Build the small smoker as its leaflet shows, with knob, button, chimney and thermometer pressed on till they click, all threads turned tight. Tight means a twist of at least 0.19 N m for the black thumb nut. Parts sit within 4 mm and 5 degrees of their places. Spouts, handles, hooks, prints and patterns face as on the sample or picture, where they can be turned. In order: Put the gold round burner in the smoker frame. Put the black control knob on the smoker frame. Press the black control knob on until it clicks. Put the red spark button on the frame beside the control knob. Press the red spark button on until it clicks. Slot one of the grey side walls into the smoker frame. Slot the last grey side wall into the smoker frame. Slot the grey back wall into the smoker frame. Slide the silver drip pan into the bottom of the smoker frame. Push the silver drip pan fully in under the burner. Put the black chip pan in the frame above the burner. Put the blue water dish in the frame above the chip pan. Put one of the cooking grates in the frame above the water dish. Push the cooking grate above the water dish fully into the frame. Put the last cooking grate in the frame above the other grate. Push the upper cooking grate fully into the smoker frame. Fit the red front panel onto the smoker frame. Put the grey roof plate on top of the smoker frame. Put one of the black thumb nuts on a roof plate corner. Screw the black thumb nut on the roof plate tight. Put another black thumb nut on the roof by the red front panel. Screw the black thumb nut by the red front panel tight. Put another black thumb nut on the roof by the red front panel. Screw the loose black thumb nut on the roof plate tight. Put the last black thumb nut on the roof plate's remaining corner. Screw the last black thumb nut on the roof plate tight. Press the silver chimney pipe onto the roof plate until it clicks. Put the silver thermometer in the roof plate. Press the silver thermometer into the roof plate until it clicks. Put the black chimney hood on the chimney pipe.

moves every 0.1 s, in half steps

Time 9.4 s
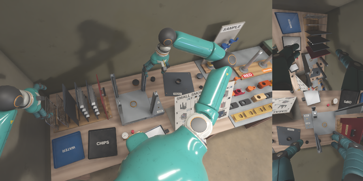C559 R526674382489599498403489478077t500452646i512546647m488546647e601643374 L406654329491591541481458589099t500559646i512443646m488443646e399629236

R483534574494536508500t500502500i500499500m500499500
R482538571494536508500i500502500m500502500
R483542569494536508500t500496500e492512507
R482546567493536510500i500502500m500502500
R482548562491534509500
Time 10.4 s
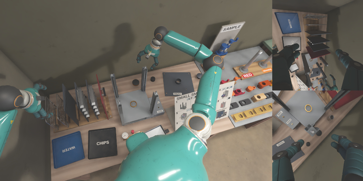C559 R517700419472596496415477547074t500454646i512545647m488545647e594654380 L406654329491591541481458589099t500559646i512443646m488443646e399629236

R485564546490536507500
R487564542490536507500e484524510
R486566540489534508500e485524508
R486568535488534508500
R487570532488534508500
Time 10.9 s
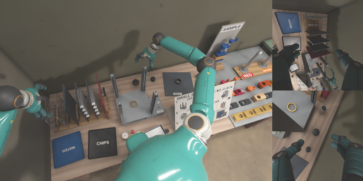C559 R513718430464593496436479574074t500454646i512545647m488545647e589662383 L406653329491591541481458589099t500559646i512443646m488443646e399629236

R488574525488534508500
R488574521488534508500
R488574516486534507500
R486576511486534507500
R487576505486534507500
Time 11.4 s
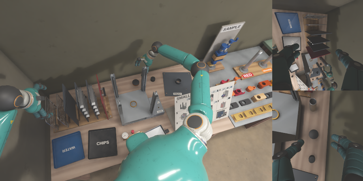C559 R510737435458591497461486591074t500454646i512545647m488545647e585673384 L406653329491591541481458589099t500559646i512443646m488443646e399629236

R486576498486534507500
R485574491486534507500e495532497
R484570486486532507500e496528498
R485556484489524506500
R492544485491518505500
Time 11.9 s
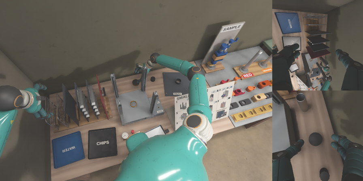C559 R506756433452588499491497600074t500454646i512545647m488545647e584682383 L406654329491591541481458589099t500559646i512443646m488443646e399629236

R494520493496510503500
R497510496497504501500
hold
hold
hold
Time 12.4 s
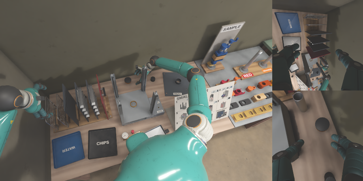C559 R505761432450587499497500600074t500454646i512545647m488545647e584684383 L406654329491591541481458589099t500559646i512443646m488443646e399629236

hold
hold
R487504505t500505500i500495500m500495500
R472512509
R458516509t500501500i500499500m500499500
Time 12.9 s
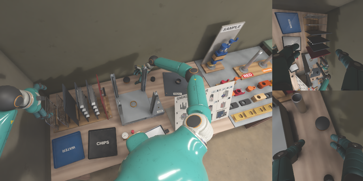C559 R503761432450587499497500600069t500456646i512543647m488543647e580685383 L406653329491591541481458589099t500559646i512443646m488443646e399629236

R456520510t500508499i500494499m500494499
R456522510501502498500t500502500i500498500m500498500
R459524512t500508499i500493499m500493499
R467528509t500498500i500501500m500501500
R478532505500500500500
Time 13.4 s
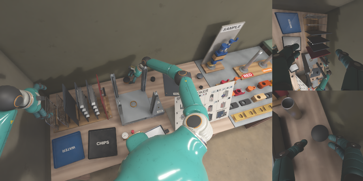C559 R492767435451587499498500600056t500463645i512537646m488537646e566691383 L406653329491591541481458589099t500559646i512443646m488443646e399629236

R486532502
R491528500
R496518498
hold
hold
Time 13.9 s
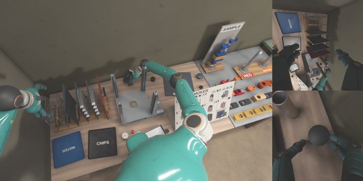C559 R489773435451587499498500600063t500460645i512539646m488539646e562695382 L406653329491591541481458589099t500559646i512443646m488443646e399629236

Rt500504500i500496500m500496500
Rt500505500i500495500m500495500
Rt500505500
Rt500505500i500495500m500495500
Rt500504500i500495500m500496500
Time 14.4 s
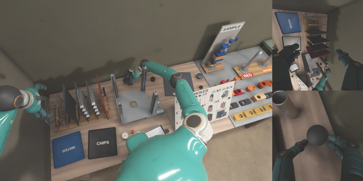C559 R489773435451587499498500600051t500466645i512534646m488533646e562695382 L406654329491591541481458589099t500559646i512443646m488443646e399629236

Rt500508499i500494500m500494500
Rt500519495i500485497m500485497
Rt500518495
Rt500513497m500491498
Rt500508499i500488498m500500501
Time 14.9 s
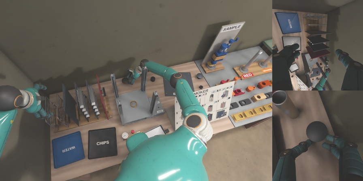C559 R489773435451587499498500600025t500480643i512525645m488519644e562695382 L406653329491591541481458589099t500559646i512443646m488443646e399629236

Ri500492499m500501501
Rt500487503i500508502m500511502
hold
hold
Rm500504501
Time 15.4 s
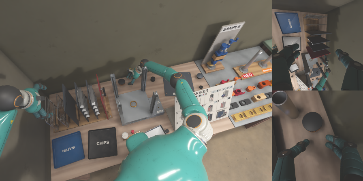C559 R489773435451587499498500600044t500469645i512530646m488530646e562695382 L406654329491591541481458589099t500559646i512443647m488443646e399629236

Rt500498500i500502500
R510492502500500496500t500491500i500510500m500510500 L505486504
R524478505501500489500t500486500i500515500m500514500 L513466510
R543460507501500483500 L525440518
R558448507500500476500i500507500 L533422524
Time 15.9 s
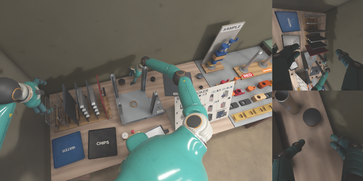C559 R496768436459591500498499600071t500455645i512544647m488543647e565690384 L409644331492591541481458589099t500559646i512443646m488443646e401626240

R568438510500500471500m500503500 L538408527
R572434511499500469500 L539404529
R574434512500500467500 L539404529
R572436511500500467500 L539404529
R572436511499500469500 L537404528
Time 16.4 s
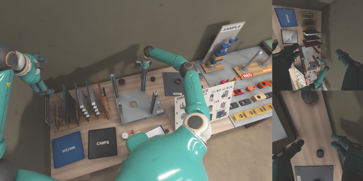C559 R515750440487599500498500600073t500454645i512545647m488545647e572675386 L420619339492591541481458589099t500559646i512443646m488443646e412614256

R573434510499498469500e508448502 L537408528
R572436511499500469500 L531426523
R566440511501500470500 L521448516
R552454507500500476500 L509470509
R535466505499500482500 L503488504
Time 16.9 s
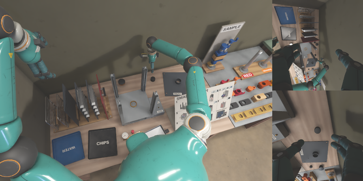C559 R533735442512599500498500600073t500454645i512545647m488545647e574664386 L426604344492591541481458589099t500559646i512443646m488443646e428605267

R521482503 L499496502
R508492502500500496500
hold
hold
R500500500
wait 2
B500501501
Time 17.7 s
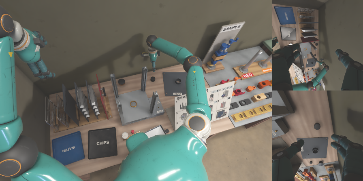C559 R535733442515599500498500600073t500454645i512545647m488545647e574663386 L426604344491591541482458589099t500559646i512443646m488443646e428605268

B502505504
B505512510
B508519516
B511525521
B513530525
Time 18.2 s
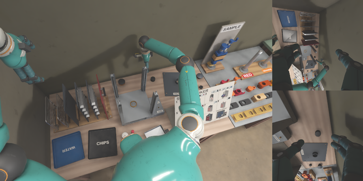C559 R520733441515599501494500600073t500454645i512545647m488545647e561663386 L415604338489591541478458588099t500559646i512443646m488443646e420605262

B513533528
B513534528
B513533527
B512529525
B510525521
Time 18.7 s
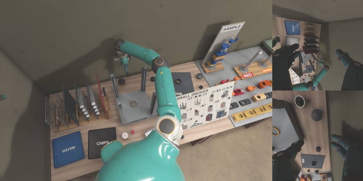C559 R486733435515599502485500599073t500454645i512545647m488545647e530663384 L392604322486591540470458585099t500559646i512443646m488443646e403605246

B508519516
B505511510
hold
hold
hold
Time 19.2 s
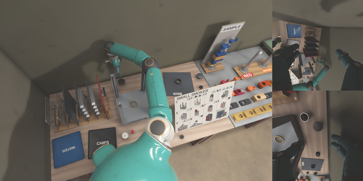C559 R472733431515599503481500598073t500454645i512545647m488545647e520663383 L382604315484591539466458584099t500559646i512443646m488443646e398605241

hold
hold
hold
hold
hold
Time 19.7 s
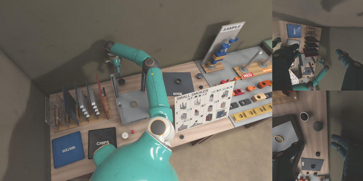C559 R472733431515599503481500598073t500454645i512545647m488545647e520663383 L382604315484591539466458584099t500559646i512443646m488443646e398605241

hold
hold
R500518500
R500540500
R500564500
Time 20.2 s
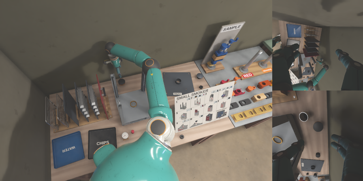C559 R472737431515599503481500598073t500454645i512545647m488545647e520665383 L382604315484591539466458584099t500559646i512443646m488443646e398605241

R499578502
R499586502
R499582502
R500564500
R500544500
